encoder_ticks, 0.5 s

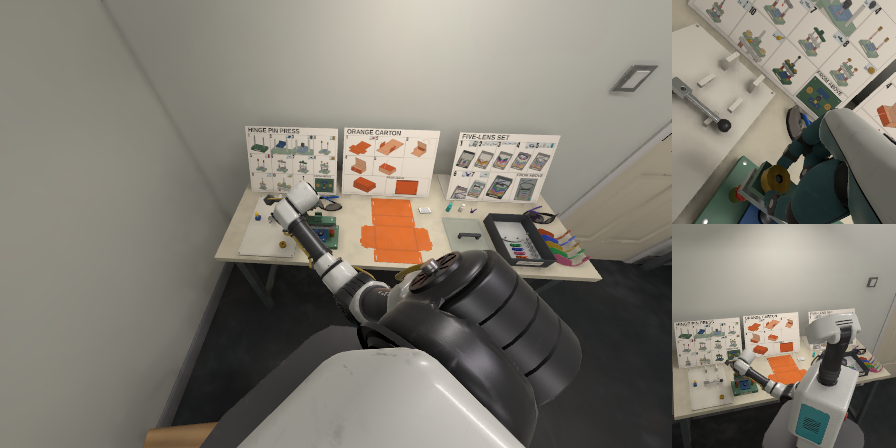R joints 20 6 84 -16 -75 38, 538 -333 132, 0 1 -100, 79 -61 -1, 11, tips 15 28 124, 16 64 125, 7 44 67, -10 40 59, -21 39 54. Torso joints 454. Base. Head -41 51. Camera 48 -54 763, 47 -42 -78, -66 -75 0
2277,2118,3008,1869,1199,2476,11,15,28,124,16,64,125,7,44,67,-10,40,59,-21,39,54,454,0,0,2048,1577,2627

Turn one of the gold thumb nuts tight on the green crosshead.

2476,2042,2661,1627,946,3155,0,15,36,122,16,58,123,7,45,64,-10,41,58,-21,40,52,454,0,0,2048,1577,2627
